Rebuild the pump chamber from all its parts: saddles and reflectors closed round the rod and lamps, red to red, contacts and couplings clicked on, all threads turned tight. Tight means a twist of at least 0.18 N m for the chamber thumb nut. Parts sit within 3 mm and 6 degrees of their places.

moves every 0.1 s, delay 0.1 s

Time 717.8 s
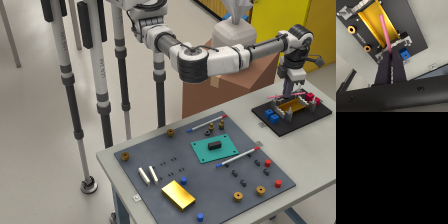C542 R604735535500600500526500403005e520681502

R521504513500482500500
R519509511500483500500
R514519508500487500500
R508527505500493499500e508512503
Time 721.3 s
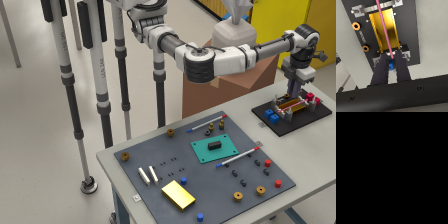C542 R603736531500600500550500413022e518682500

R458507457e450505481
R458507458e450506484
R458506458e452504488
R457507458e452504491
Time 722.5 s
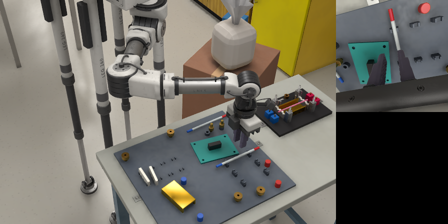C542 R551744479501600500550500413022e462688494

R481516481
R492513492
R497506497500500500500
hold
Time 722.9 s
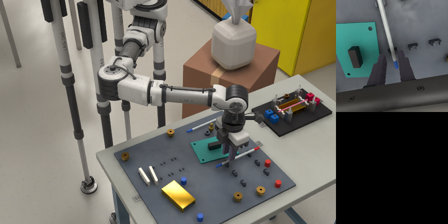C542 R546749474500600500550500413022e459691494

hold
R509500504
R516501509
R521505512
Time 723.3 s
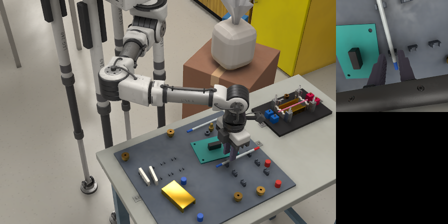C542 R549749475500600500550500413022e461692494

R520508511e516500497
R514512507e512503497
R507514504e505505499
R502510502e502506499
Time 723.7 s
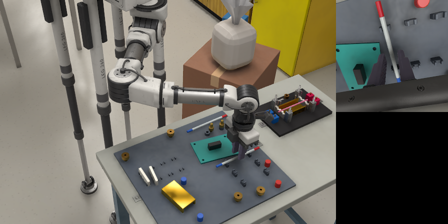C542 R555753479500600500550500413022e466693493

R500506501
hold
R499501500500500500497
hold
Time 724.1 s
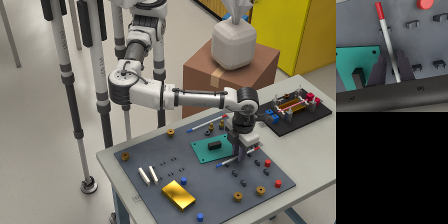C542 R555755479500600500550500413022e466694493

R500500500
hold
hold
R500500500500500500497
hold
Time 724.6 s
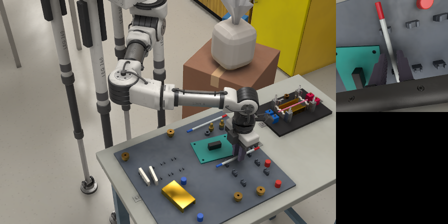C542 R555755479500600500550500413016e466694493

R500500500500500500497
hold
R500500500500500500497
hold
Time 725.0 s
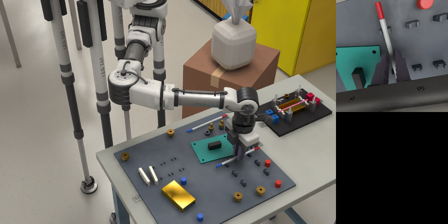C542 R555755479500600500550500413010e466694493

R500500500500500500497
hold
hold
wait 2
R500486500
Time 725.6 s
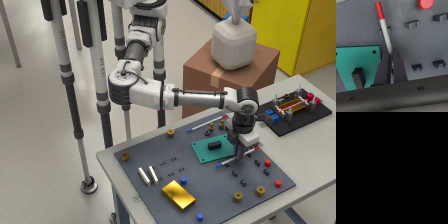C542 R555755479500600500550500413007e466694493

R501472500
R503457502
R507453507e508476500
R519464519501500501500e519479499
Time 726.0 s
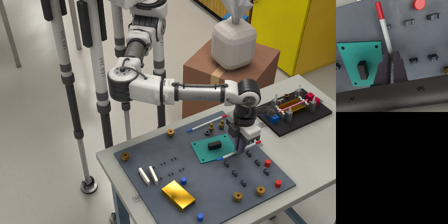C542 R556742479500600500550500413007e468687493

R531481531502500501500e531486498
R540495539502500501500e538494498
R541499540502500501500e541498499
R541500540502500501500e544499501
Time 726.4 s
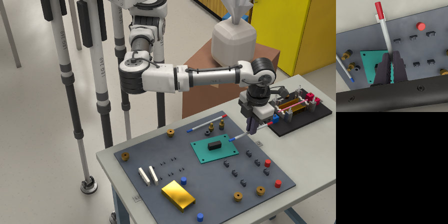C542 R569735492499600502550503413007e482683492

R540500540502500501500e544500503
R541500540502500501500e546499506
R541500540502500501500e545500508
R541500539502500501500e547499511
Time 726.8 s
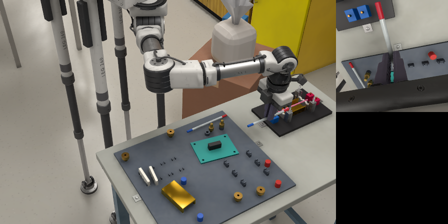C542 R585735508497600505550506413007e501683494

R540500540502500501500e545501513
R540500540502500500500e546500516
R540501540502500500500e544503518
R538504538502500501500e542504520
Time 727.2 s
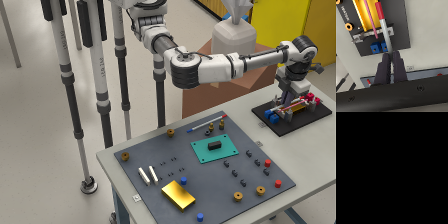C542 R602735524495600508549509414007e519683501

R534509534e537505520
R523519522501500500500e526508514
R512529511
R504532503
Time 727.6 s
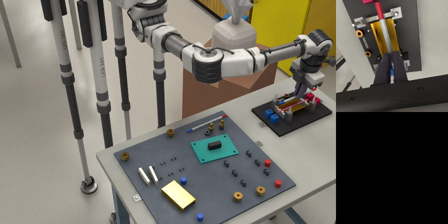C542 R614740536494599510549512414007e531687507

R500528501
R500516500
R500506500500500500500
hold
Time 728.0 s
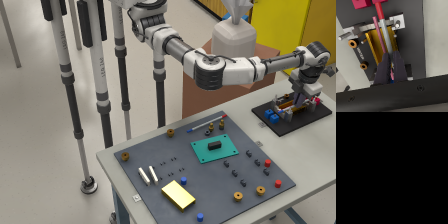C542 R614750537494599510549512414007e531691506

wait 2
R499501500
R499503500
R499505500
R500505500
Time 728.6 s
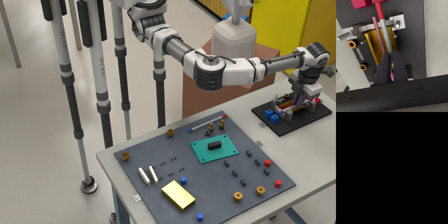C542 R614751537494599510549512414007e531692506

R500505500
R500504500
R500503501
hold
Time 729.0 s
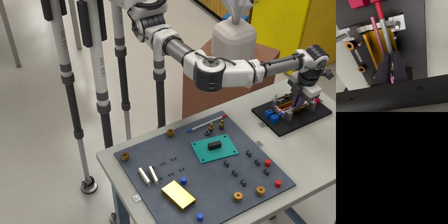C542 R614752537494599510549512414007e531693506

R500500500
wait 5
R500500500500500500506
hold
hold
hold
hold
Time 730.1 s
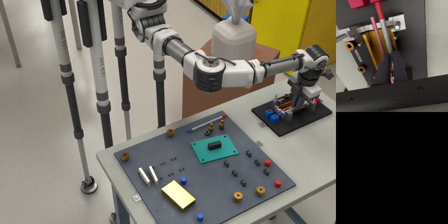C542 R614752537494599510549512414013e531693506

hold
R500499500
R500489501
R499474500
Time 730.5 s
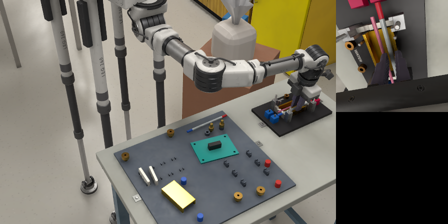C542 R614752537494599510549512414013e531692506

R492462498
R482458496500500500509e485479492
R466471492499500500500e469482484
R452491489e455491478
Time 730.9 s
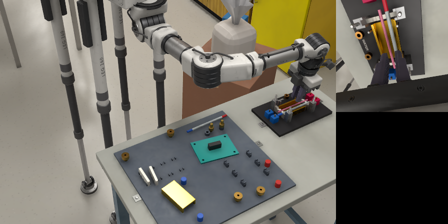C542 R609737536495599510549511414013e524685503

R444505487499499499500
R442508487498499499500
R442507488
R442507488499500500500e443503487
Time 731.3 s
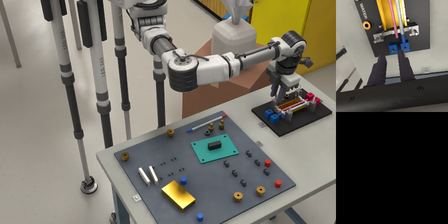C542 R587738531496600507550508414022e502686494

R442508487499500499500e440502491
R441508486498499499500e438503495
R441508487e437506499
R442507487499499500500e437504504
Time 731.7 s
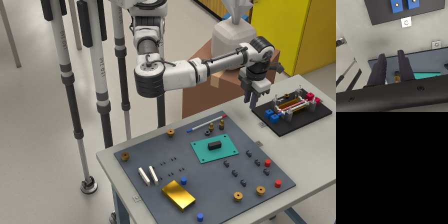C542 R563741525498600504551505414022e477687492

R442508487499500500500
R442508487498500499500
R443509488
R445510488498499500500e436508524
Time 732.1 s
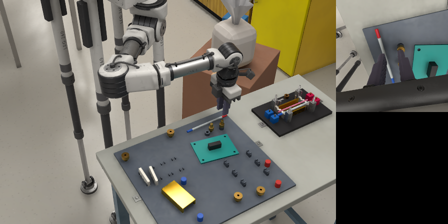C542 R539744520499600502551502414022e449691497

R458517491
R475523495499500500500
R491519498
R498508499
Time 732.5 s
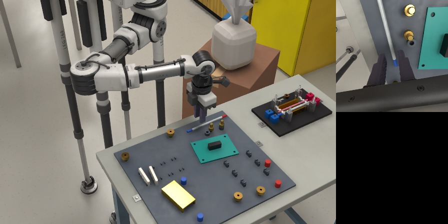C542 R524751517500600501552501414022e435695504

hold
hold
R507501504
R515502508e519499490
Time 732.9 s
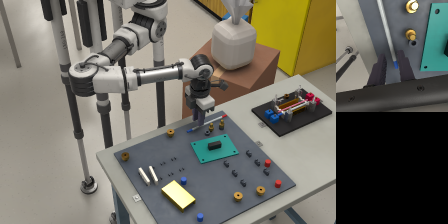C542 R524752517500600501552501414022e436695503

R520505511e523498487
R519508511
R513512509
R507513504
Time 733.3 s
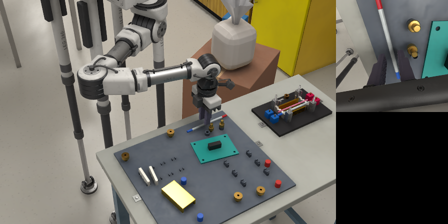C542 R532755521500600500552501414022e445696499

R502510501
hold
hold
R500500500500500500497
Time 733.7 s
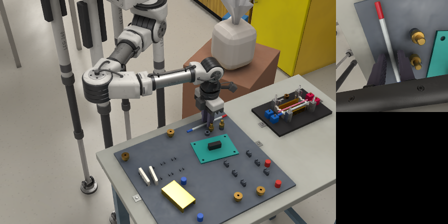C542 R533758522500600501551501414022e446697498

hold
hold
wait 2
R500500500500500500497
hold
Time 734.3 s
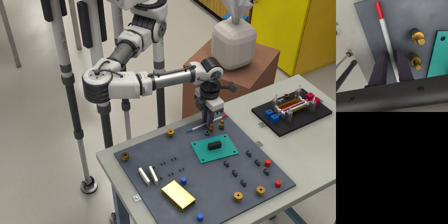C542 R533758522500600501551501414016e446697498

R500500500500500500497
hold
R500500500500500500497
hold
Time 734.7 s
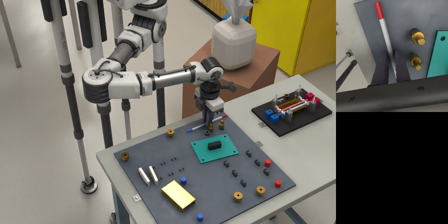C542 R533758522500600501551501414010e446697498

R500500500500500500497
hold
hold
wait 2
R500487500
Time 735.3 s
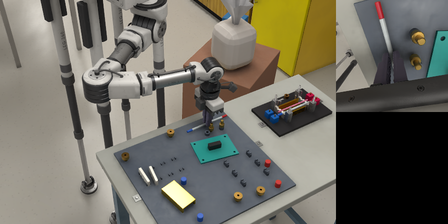C542 R533758522500600501551501414007e446697498

R500471500
R500456500
R504451501e504475498
R519458505499500500500e523473492
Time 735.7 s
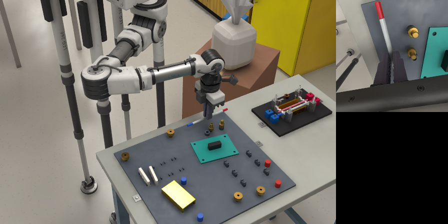C542 R533745522500600500551500414007e447690498

R536471510499500499500e542478487
R549487514499500499500e556486485
R554495514498501499500e564490488
R556500515498501499500e565492492
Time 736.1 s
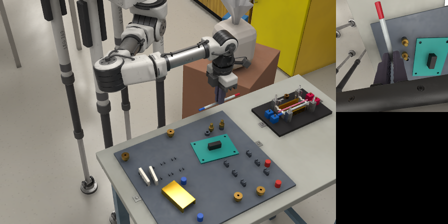C542 R548735526501600499551499414007e467683493

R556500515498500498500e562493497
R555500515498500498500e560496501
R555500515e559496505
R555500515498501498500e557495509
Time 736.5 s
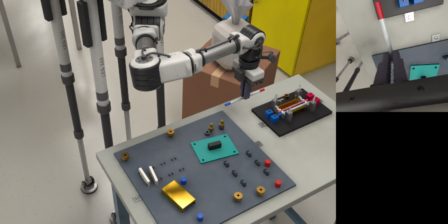C542 R570735532502600496551496414007e493681493

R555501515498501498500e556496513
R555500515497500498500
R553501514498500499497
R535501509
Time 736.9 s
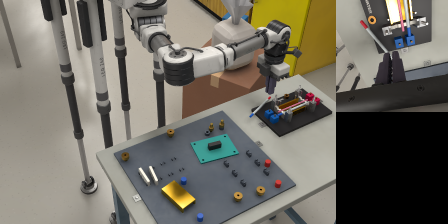C542 R593735538503600493550492414004e515680499

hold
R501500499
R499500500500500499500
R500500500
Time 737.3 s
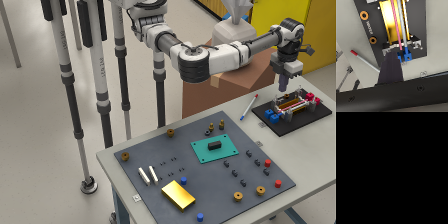C542 R599735540504600493550492414000e518680501

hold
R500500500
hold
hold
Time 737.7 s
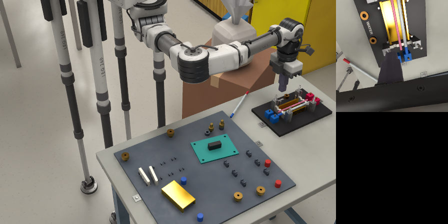C542 R599735540504600493550492414000e518680500

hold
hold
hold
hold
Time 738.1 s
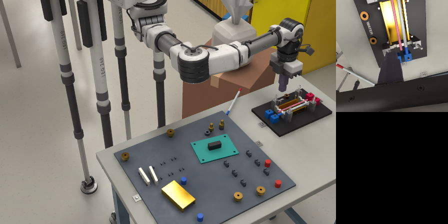C542 R599735540504600493550492414000e518680500

hold
R495495501501495500522
R488492502501490501500
R474500504501486501500
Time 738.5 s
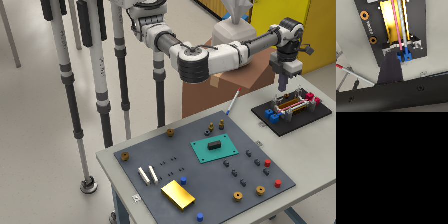C542 R598734541504600494554492416000e516680500

R461513506502484502500
R454520507502483502500e464511486
R453521507502483502500
R453521508502484502500
